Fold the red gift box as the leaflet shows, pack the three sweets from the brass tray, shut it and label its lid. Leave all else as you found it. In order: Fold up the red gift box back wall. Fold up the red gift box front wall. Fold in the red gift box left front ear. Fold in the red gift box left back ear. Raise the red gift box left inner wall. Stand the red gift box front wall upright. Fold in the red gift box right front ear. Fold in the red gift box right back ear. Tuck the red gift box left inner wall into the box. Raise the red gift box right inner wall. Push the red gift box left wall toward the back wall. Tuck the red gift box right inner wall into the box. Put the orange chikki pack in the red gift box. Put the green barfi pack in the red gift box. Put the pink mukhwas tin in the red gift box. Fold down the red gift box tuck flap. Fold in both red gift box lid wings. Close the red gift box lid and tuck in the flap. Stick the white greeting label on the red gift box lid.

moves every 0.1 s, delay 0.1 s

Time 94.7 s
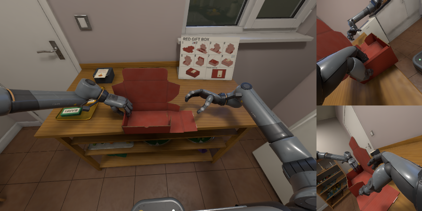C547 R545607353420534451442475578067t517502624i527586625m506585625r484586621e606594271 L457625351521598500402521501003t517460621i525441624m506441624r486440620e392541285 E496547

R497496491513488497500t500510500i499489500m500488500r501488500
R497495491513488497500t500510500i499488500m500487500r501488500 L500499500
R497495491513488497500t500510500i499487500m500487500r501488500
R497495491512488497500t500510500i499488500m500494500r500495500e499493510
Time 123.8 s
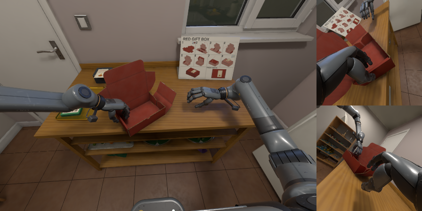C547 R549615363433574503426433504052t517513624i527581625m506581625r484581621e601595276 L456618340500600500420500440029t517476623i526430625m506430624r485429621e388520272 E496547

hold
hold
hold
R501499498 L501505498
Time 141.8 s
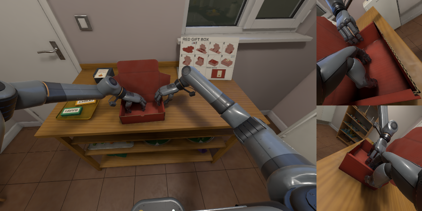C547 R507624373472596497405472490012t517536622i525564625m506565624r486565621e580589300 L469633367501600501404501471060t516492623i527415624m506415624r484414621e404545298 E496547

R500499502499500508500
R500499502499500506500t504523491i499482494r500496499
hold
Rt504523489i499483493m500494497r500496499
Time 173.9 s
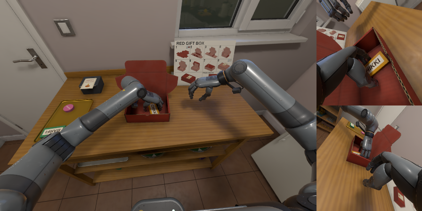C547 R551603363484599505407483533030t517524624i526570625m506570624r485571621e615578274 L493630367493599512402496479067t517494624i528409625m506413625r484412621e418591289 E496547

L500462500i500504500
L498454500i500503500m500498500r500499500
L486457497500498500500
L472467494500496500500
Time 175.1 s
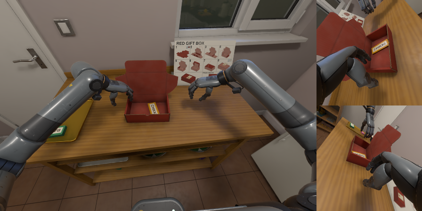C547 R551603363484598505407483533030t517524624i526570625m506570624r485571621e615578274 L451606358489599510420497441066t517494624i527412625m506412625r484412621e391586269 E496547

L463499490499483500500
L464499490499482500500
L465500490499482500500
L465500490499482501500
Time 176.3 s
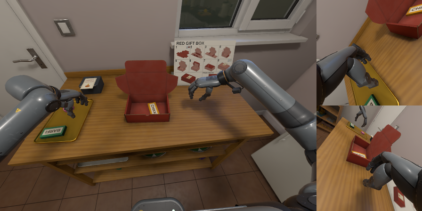C547 R551603363484598505407483533030t517524624i526570625m506570624r485571621e615578274 L400606343487599498489496401066t517494624i527412625m506411625r484412621e379583238 E496547

L453501486499484501500
L451501485499485501500
L451501485500488501500
L453502485500491501500
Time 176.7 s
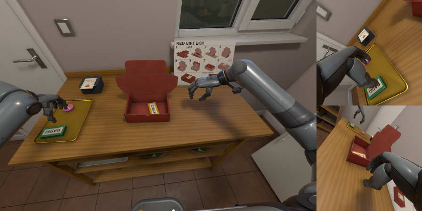C547 R551603363484598505407483533030t517524624i526570625m506570624r485571621e615578274 L379606337488599495512496401066t517494624i527412625m506411625r484412621e378582229 E496547

L461502487499494501500
L472501491499496501500
L485500496
hold
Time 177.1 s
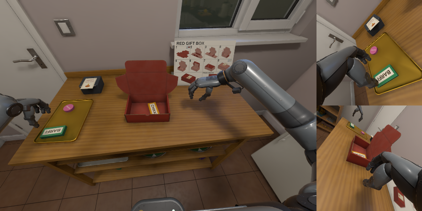C547 R551603363484599505407483533030t517524624i526570625m506570624r485571621e615578274 L366607333487599493518495402066t517494624i527412625m506411625r484412621e379582226 E496547

L500500500
hold
L500501499
L500509498
L501519497501501500500
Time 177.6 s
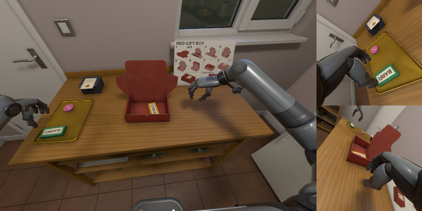C547 R551603363484599505407483533030t517524624i526570625m506570624r485571621e615578274 L366607332487599493518495402066t517494624i527412625m506411625r484412621e379583225 E496547

L500530495
L500537495500501500500
L500537497
L500532499
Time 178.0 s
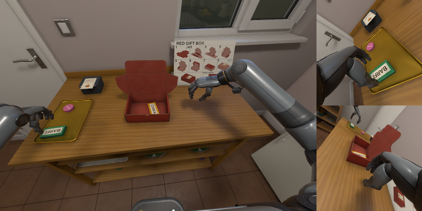C547 R551603363484599506407483533030t517524624i526570625m506570624r485571621e615578274 L366621331487599493517495402066t517494624i527412625m506411625r484412621e382587221 E496547

L500525500
L501518500
L500509499
hold
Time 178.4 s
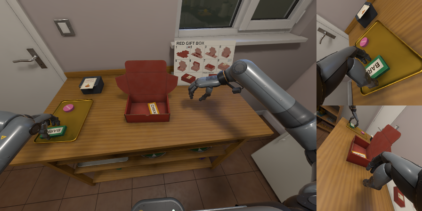C547 R551603363484599505407483533030t517524624i526570625m506570624r485571621e615578274 L366631331487599493517495402066t517494624i527412625m506411625r484412621e383590221 E496547

L500500500
Lt500499500i500502500m500502500r500502500
Lt500496500i500505500m500505500r500505500
hold
Lt500496500i500505500m500505500r500505500
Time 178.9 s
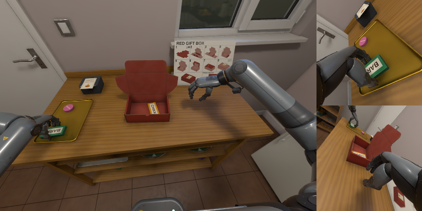C547 R551603363484599505407483533030t517524624i526570625m506570624r485571621e615578274 L366631331487599493517496401059t517492624i527416625m506415625r484416621e383590221 E496547

Lt500496500i500505500m500505500r500505500
Li500505500m500505500r500505500
Lt500496500i500505500m500505500r500505500
Lt500501500i500501500m500502500r500505500
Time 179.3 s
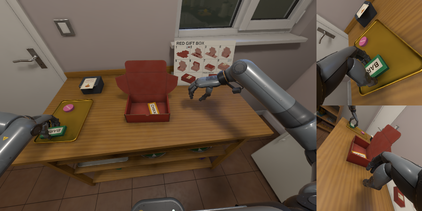C547 R551603363484599505407483533030t517524624i526570625m506570624r485571621e615578274 L366631331487599493517496401052t517489624i527420625m506421625r485421621e383590221 E496547

Lt500497500i500501500r500504500
Lt500492499i500503499m500501499r500501500
Lt500487499i500505499m500502499r500501500
Lt500489499
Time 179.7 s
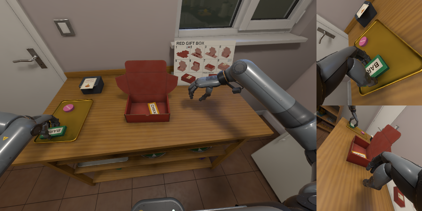C547 R551603363484599505407483533030t517524624i526570625m506570624r485571621e615578274 L366631331487599493517496401050t517488624i526421624m506421625r485422621e383590221 E496547

Lt500489499i499507500m500505499
hold
hold
L500490500
L501480500
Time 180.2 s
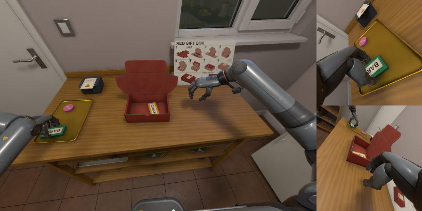C547 R551603363484599505407483533030t517524624i526570625m506570624r485571621e615578274 L366631331487599493517495402049t517488624i526422625m506422625r485423621e383590221 E496547

L505475501500501500500
L511474501500502500500
L525475503500504500500
L538478506499507500500
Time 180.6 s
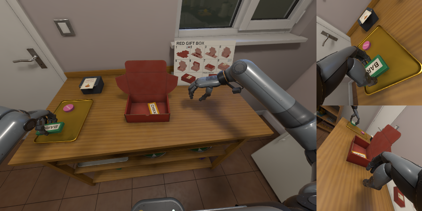C547 R551603363484599505407483533030t517524624i526570625m506570624r485571621e615578274 L370620331487599494514496401049t517488624i526422625m506422625r485423621e381587222 E496547

L545480509499511500500
L546482510499514499500
L544484511500516499500
L541486511500517499500
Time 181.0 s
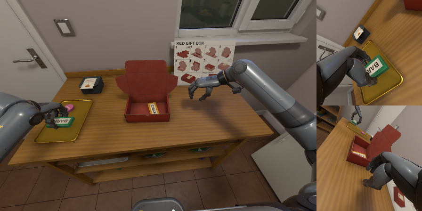C547 R551603363484599505407483533030t517524624i526570625m506570624r485571621e615578274 L389611335486599495496495400049t517488624i526422625m506422625r485423621e379585228 E496547

L538488511500518499500
L536489512500518499500
L534490512500518499500
L533491512500517499500
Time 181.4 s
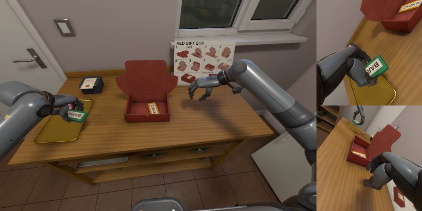C547 R551603363484599506407483533030t517524624i526570625m506570624r485571621e615578274 L406606340486599499469494405049t517488624i526422625m506422625r485423621e379583237 E496547

L532492512500517499500
L532493513500518499500
L532494513501518499500
L532495513501517500500
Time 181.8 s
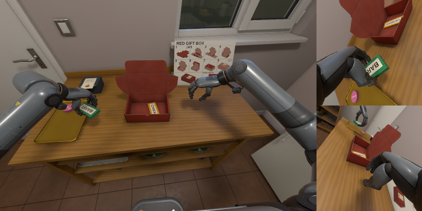C547 R551603363484599506407483533030t517524624i526570625m506570624r485571621e615578274 L421603346486599502445494417049t517488624i526422625m506422625r485423621e380582249 E496547

L532496512500517500500
L533496513500518499500
L533497514500518499500
L534499514501517499500
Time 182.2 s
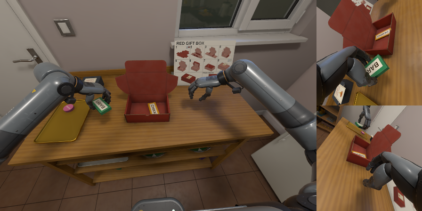C547 R551603363484599506407483533030t517524624i526570625m506570624r485571621e615578274 L435601352488599506424495435049t517488624i526422625m506422625r485423621e384582262 E496547

L536500514501517499500
L538501515500517500500
L541503517500517500500
L544506518501516499500
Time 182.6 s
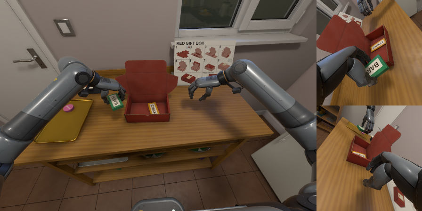C547 R551603363484599506407483533030t517524624i526570625m506570624r485571621e615578274 L452602358490599509410495457049t517488624i526422625m506422625r485423621e393583276 E496547

L545510517501514499500
L543512515501511500500
L535511512501507500500
L524508508501503500500
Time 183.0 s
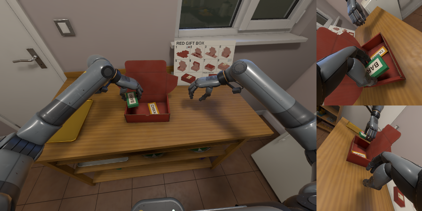C547 R551603363484599505407483533030t517524624i526570625m506570624r485571621e615578274 L471606365492599512403495475049t517488624i526422625m506422625r485423621e405583287 E496547

L512504504501501500500
hold
hold
hold
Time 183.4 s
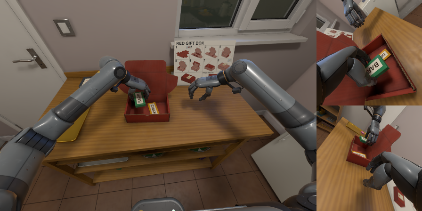C547 R551603363484599505407483533030t517524624i526570625m506570624r485571621e615578274 L476608367492599512403495477049t517488624i526422625m506422625r485423621e407584288 E496547

L500511500
L500523500
L500533499
L499537499t502489499m500503500r500502499
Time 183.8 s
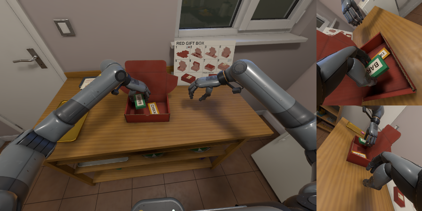C547 R551603363484599505407483533030t517524624i526570625m506570624r485571621e615578274 L476615367492599512403495477049t517488624i526422625m506422625r485423621e407587286 E496547

L499534499
L500526499
L500520500
L500515500
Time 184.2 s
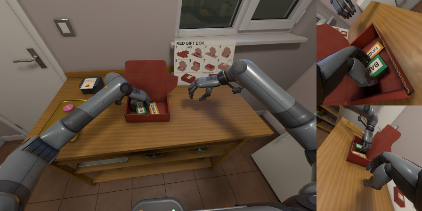C547 R551603363484599505407483533030t517524624i526570625m506570624r485571621e615578274 L476629367492599512403495477049t518488624i526422625m506422625r485423621e409591284 E496547

L500508500
hold
Lt499489499r500501500
hold
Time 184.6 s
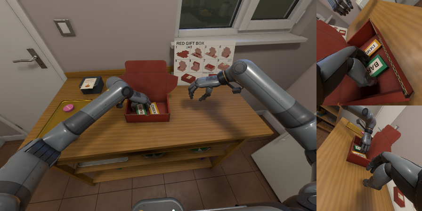C547 R551603363484599506407483533030t517524624i526570625m506570624r485571621e615578274 L476631367492599513403495477049t518488624i526422625m506422625r485423621e409592284 E496547

Lt500492499i500505499
Lt500497500i500502500m500501500r500501500
L500500500t501500500i500499500m500499500r500499500
Lt501501500i500498500m500498500
Lt500501500i500498500m500498500r500498500
Lt500502500i500497500m500497500r500497500
Lt500505500i501494500m500493500r499492500
Lt499505500i501494500
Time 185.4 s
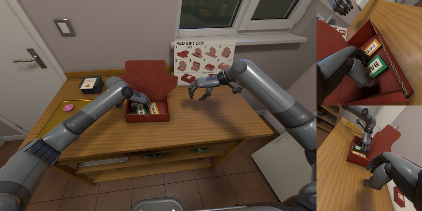C547 R551603363484599505407483533030t517524624i526570625m506570624r485571621e615578274 L476631367492599512403495477055t518491624i527419625m506419625r484420621e409592284 E496547

Lt499502500i501494500
Lr500498500
hold
L500498500t500499500
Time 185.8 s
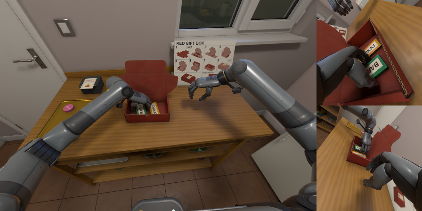C547 R551603363484599505407483533030t517524624i526570625m506570624r485571621e615578274 L476631367492599512403495477064t517494624i527412625m506413625r484414621e409592284 E496547

L500488500i500501500
L500475500
L500462499i500502500
L498454499t500502500i500499500m500498500r500498500
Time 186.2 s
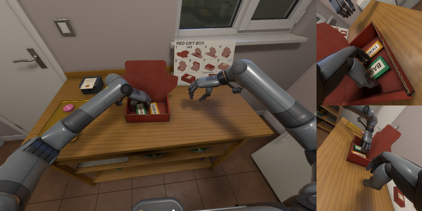C547 R551603363484599505407483533030t517524624i526570625m506570624r485571621e615578274 L476624367492599513403495477064t517493624i527413625m506413625r484414621e408589285 E496547

L486457496500498500500
L472466493500496500500
L460479491500493499500
L453488490500489499500
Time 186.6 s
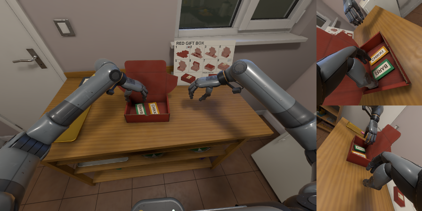C547 R551604363484598505407483533030t517524624i526570625m506570624r485571621e614578274 L467607365492599513404496473067t517495624i527412625m506412625r484412621e400584282 E496547

L452493491499485500500
L454494494499483501500
L457495497499482501500
L460497499500482500500
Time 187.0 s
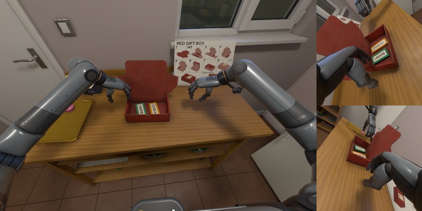C547 R551603363484598505407483533030t517524624i526570625m506570624r485571621e615578274 L447604362489599510413496451067t517495624i527412625m506412625r484412621e390583271 E496547

L462498499500483500500
L463498499500482500500
L465498501500482500500
L466499502500482501500
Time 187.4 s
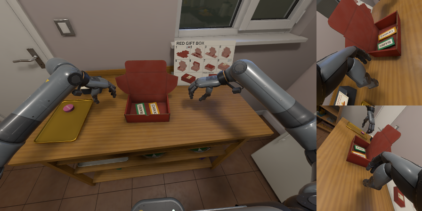C547 R551603363484598505407483533030t517524624i526570625m506570624r485571621e615578274 L430603361488599507430496429067t517495624i527412625m506412625r484412621e385581264 E496547

L466499502499482501500
L466499503500483500500
L465500503500482500500
L464500503500482501500
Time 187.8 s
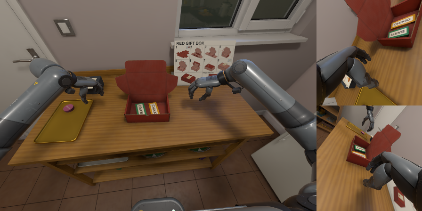C547 R551603363484598505407483533030t517524624i526570625m506570624r485571621e615578274 L414602363486599503451496413067t517495624i527412625m506412625r484412621e382580259 E496547

L465501504500482501500
L464501505500482500500
L462501506500483500500
L460502507500483501500
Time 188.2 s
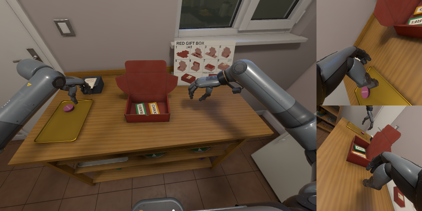C547 R551603363484599506407483533030t517524624i526570625m506570624r485571621e615578274 L398603364486599499477496403067t517495624i527412625m506412625r484412621e381579258 E496547

L457503508500482501500
L455504510500483500500
L453505512500485500500
L453506512500488501500
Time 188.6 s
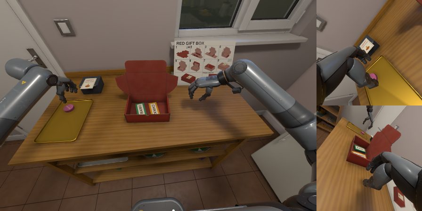C547 R551603363484599506407483533030t517524624i526570625m506570624r485571621e615578274 L379604368487599495503495400067t517495624i527412625m506412625r484412621e382578261 E496547

L461505510501492501500
L473504507501496501500
L487502504
L496500501
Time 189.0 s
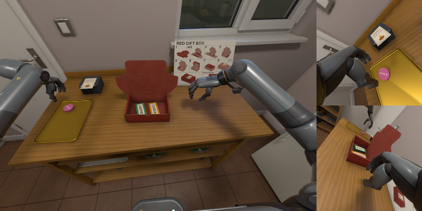C547 R551603363484599506407483533030t517524624i526570625m506570624r485571621e615578274 L364606372487599494514495401067t517495624i527412625m506412625r484412621e383576264 E496547

hold
hold
L501510499
L501522499
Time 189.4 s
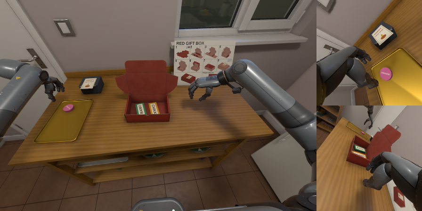C547 R551603363484599505407483533030t517524624i526570625m506570624r485571621e615578274 L363607373487599494514496401067t517495624i527412625m506411625r484412621e383577264 E496547

L501533499
L500539499
L500538499
L501532499
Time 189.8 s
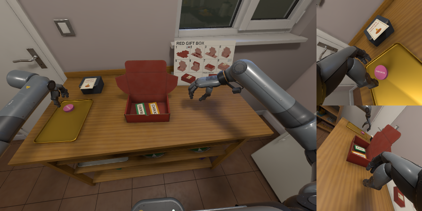C547 R551603363484599505407483533030t517524624i526570625m506570624r485571621e615578274 L364622372487599494514495401067t517495624i527412625m506411625r484412621e385583263 E496547

L500524499
L500517499
L500508500
hold
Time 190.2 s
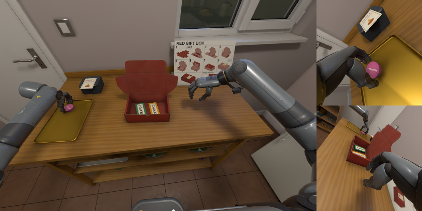C547 R551603363484599506407483533030t517524624i526570625m506570624r485571621e615578274 L364631372487599494514496401067t517495624i527412625m506411625r484412621e387586262 E496547

hold
L500500500t500497500i500502500m500503500r500503500
Lt500495500i500504500m500505500r501506500
Lt500495500i500504500
Lt500495500i500505500m500505500r500505500
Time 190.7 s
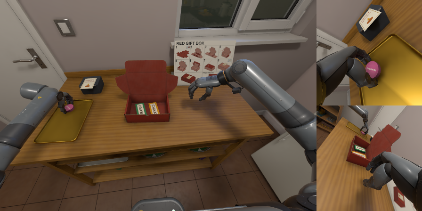C547 R551603363484599505407483533030t517524624i526570625m506570624r485571621e615578274 L364631372487599494514496401059t517491624i527415625m506416625r484417621e387586262 E496547

Lt500495500i500505500m500505500r500505500
Li500505500m500506500r500505500
Lt500496500i500505500m500506500r500505500
Lt500501500i500500499m500506500r500505500
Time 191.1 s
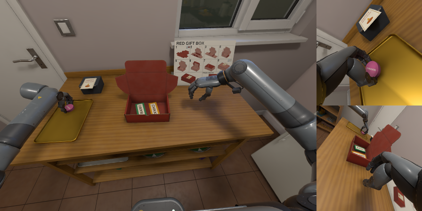C547 R551603363484599505407483533030t517524624i526570625m506570624r485571621e615578274 L364631372487599494514496401050t517488624i527419625m506422625r485423621e387586262 E496547

Lt500499500i500501500m500501500
Lt500494500i500502500m500500499
Lt500488499i500505500m500501499
Lt500488499i500505500m500503499
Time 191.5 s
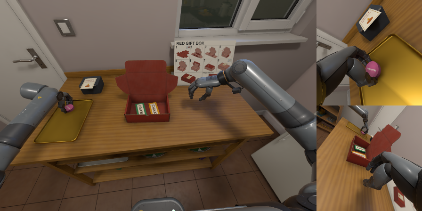C547 R551603363484599505407483533030t517524624i526570625m506570624r485571621e615578274 L364631372487599494514496401049t517487624i527420625m506422625r485426621e387586262 E496547

Lt501489499i499507499m500505499r500501500
Lr500502500
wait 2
L500490500
L501480500e494490499
